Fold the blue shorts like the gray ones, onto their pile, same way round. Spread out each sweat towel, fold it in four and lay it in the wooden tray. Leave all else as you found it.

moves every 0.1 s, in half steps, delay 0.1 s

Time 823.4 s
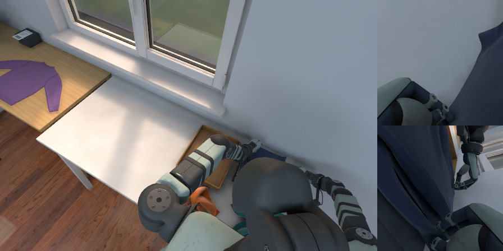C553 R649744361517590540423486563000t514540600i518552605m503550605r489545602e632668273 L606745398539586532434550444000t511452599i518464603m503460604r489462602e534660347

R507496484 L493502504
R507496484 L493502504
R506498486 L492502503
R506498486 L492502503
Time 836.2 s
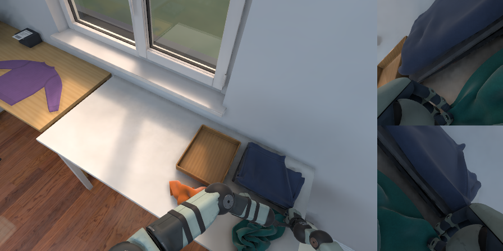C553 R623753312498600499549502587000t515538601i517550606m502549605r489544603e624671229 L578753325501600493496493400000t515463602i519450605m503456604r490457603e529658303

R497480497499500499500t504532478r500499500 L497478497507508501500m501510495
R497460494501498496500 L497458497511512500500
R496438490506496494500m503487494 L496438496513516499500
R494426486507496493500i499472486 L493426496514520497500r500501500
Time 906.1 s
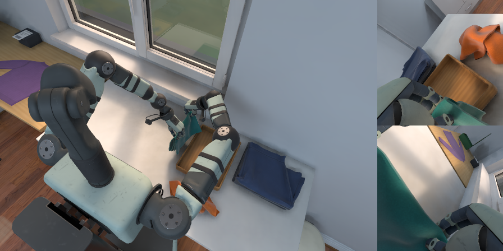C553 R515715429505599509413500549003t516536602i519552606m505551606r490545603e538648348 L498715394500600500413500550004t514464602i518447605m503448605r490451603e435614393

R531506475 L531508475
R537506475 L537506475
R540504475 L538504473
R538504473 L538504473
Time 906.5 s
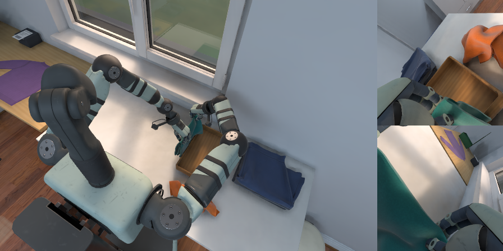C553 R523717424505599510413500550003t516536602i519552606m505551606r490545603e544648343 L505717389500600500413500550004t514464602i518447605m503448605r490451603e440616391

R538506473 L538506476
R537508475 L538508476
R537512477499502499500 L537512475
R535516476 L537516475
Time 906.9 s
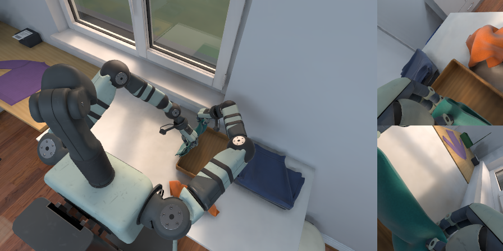C553 R531719419505599509413500550003t516536602i519552606m505551606r490545603e549648339 L514719384500600500413500550004t514464602i518447605m503448605r490451603e446619388

R535518476 L534516477
R535518476 L534516477
R533518476 L534518477
R533520476 L534522477e521536501
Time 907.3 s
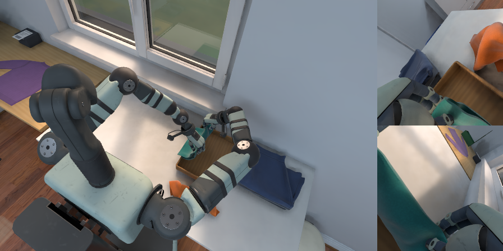C553 R540723414505599509414500551003t516536602i519552606m505551606r490545603e552650335 L522723379499600500413500550004t514464602i518447605m503448605r490451603e452624386

R531522477 L533522479e517542508
R533524479 L531522480e516542507
R531524480 L530524479501502499500e517544506
R530524479 L530526479e517546503
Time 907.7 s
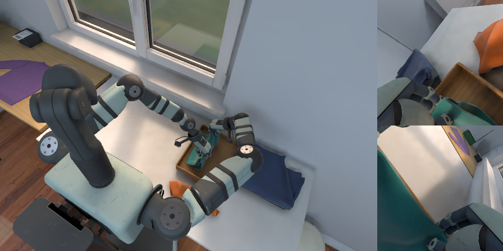C553 R547728410505599509414500551003t516536602i519552606m505551606r490545603e555652332 L529728375499600500413500550004t514464602i518447605m503448605r490451603e456631386

R530524479 L528526480e520548500
R528526480 L528526480e516546499
R527528482 L527528482e517550497
R527532482 L524532482e517552494
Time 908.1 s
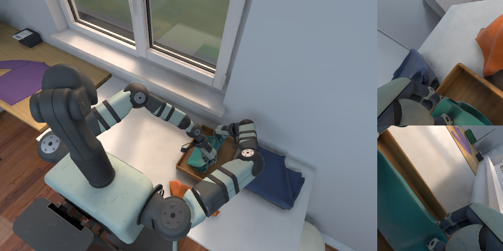C553 R554734406505599509414500551003t516536602i519552606m505551606r490545603e557655330 L536734370500600500414500551004t514464602i518447605m503448605r490451603e460641387

R524530482 L525532483e514556494
R523532483 L524532482e517556489
R523530483 L521530484e516548484
R518526484 L518526487e516544484
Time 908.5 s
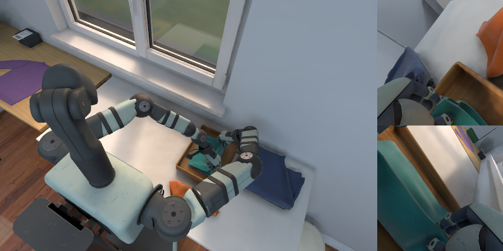C553 R560742402505599509414500551003t516536602i519552606m505551605r490545603e557660330 L542742367500600500414500551004t514464602i518447605m503448605r490451603e463652385

R514518489 L514520489e514534483
R507514493 L508514492
R501506496 L503506494
hold
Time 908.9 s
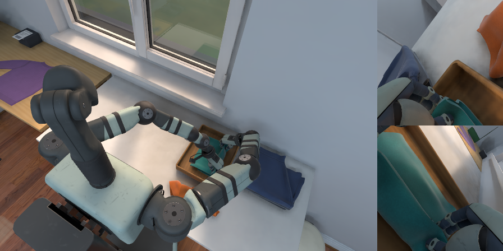C553 R564746400505599509414500551003t516536602i519552606m505551605r490545603e557664330 L546746365500600500414500551004t514464602i518447605m503448605r490451603e466658382

hold
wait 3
L494498500
R496498499
hold
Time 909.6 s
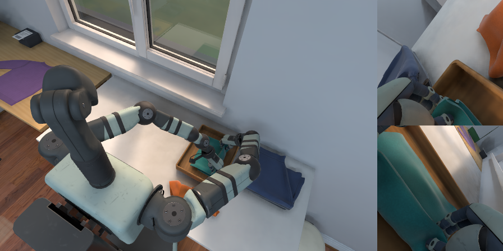C553 R564746400505599509414500551003t516536602i519552606m505551605r490545603e557664330 L546746365500600500414500551004t514464602i518447605m503448605r490451603e466658382

hold
hold
R493492501 L492492503
R487484504 L487484504
R482474507 L482474507
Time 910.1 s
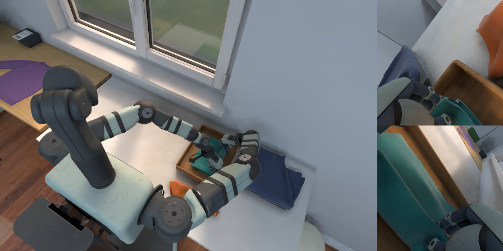C553 R563745401505599509414500551003t516536602i519552606m505551605r490545603e557664330 L545745366500600500414500551004t514464602i518447605m503448605r490451603e465658382

R477466511 L476468510
R473462513 L472464514
R469462514 L469462514
R467462516 L467460516
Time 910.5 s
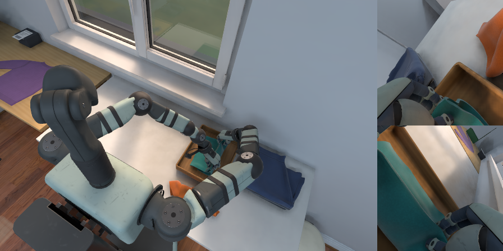C553 R558738403506599509414500551003t516536602i519552606m505551605r490545603e557659330 L540739368500600500414500550004t514464602i518447605m503448605r490451603e462651386

R467460516 L467460516499500501500
R466460517 L467462516
R465462518e492488514 L466464517
R465464518e489492514 L465466518
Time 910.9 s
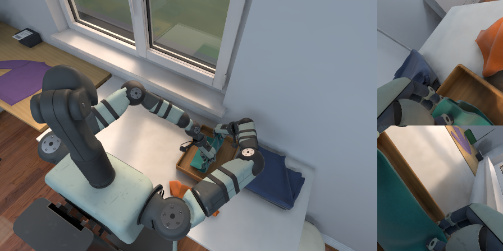C553 R552730407506599509414500551003t516536602i519552606m505551605r490545603e556654330 L534731372500600500414500551004t514464602i518447605m503448605r490451603e456642391

R463468517 L463468520
R460472520 L462472518
R459476521 L460474520e465480521
R459478521 L458478523
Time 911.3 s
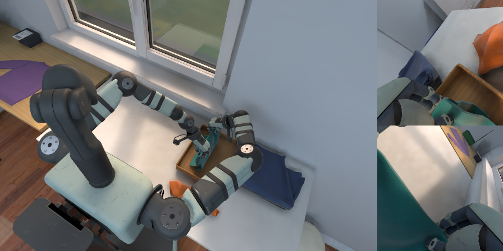C553 R544724411506599509414500551003t516536602i519552606m505551605r490545603e555651332 L526724376500600500414500551004t514464602i518447605m503448605r490451603e449635395

R458478523 L458480523
R459482521 L459484521
R463486517 L463486517
R472490514 L469490514
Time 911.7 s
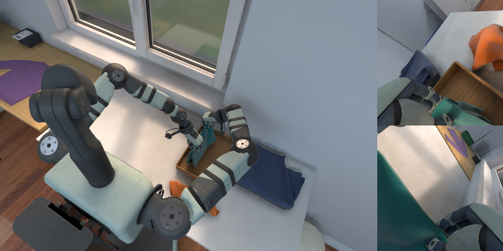C553 R536720416506599509414500551003t516536602i519552606m505551605r490545603e552649336 L518721381500600500414500551004t514464602i518447605m503448605r490451603e442630399

R477494511 L476494510
hold
R494498500
hold
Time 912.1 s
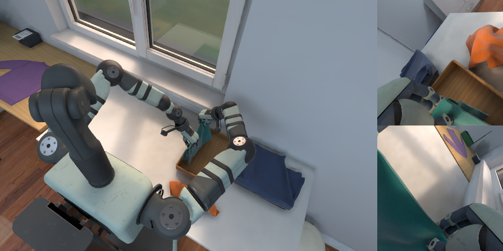C553 R532720418506599509414500551003t516536602i519552606m505551605r490545603e550649338 L514720383500600500414500551004t514464602i518447605m503448605r490451603e437628400

hold
hold
R499498499
hold
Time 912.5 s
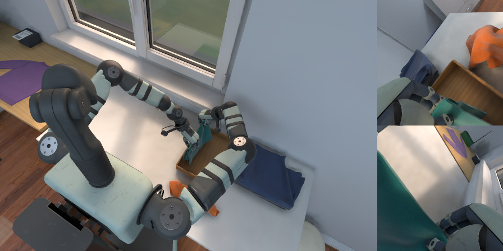C553 R532720418505599509414500551003t516536602i519552606m505551606r490545603e550649338 L514720383500600500414500551004t514464602i518447605m503448605r490451603e438628400

hold
hold
hold
hold
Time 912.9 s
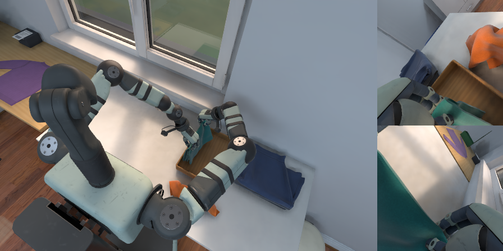C553 R532720418505599509414500551003t516536602i519552606m505551606r490545603e550649338 L514720383500600500414500551004t514464602i518447605m503448605r490451603e438628400

hold
hold
hold
hold
